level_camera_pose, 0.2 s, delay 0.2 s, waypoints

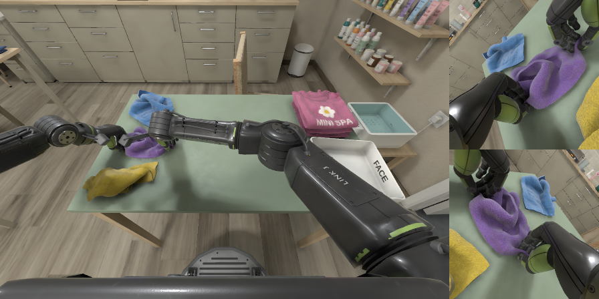R -216 506 408, 0 100 0, -43 0 90, 1, tips 16 42 122, 21 58 124, 4 58 124, -12 57 122, -28 59 109. L -381 506 401, 0 100 0, -24 0 -97, 0, tips 15 -44 121, 20 -59 124, 4 -57 123, -13 -56 121, -28 -58 110. Base. Head 0 52. Camera 521, 0 79 62, 100 0 0
R446626352500600500457500590001t500500500i500500500m500500500r500500500l500500500 L405627350500600500476500403000t500500500i500500500m500500500r500500500l500500500 B500500500 E500500

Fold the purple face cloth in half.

R446627352501600500457501590000t503527486i499484494m501492498r500496500l500497500 Lt504475487i500517493m501507498r500502500l500503500
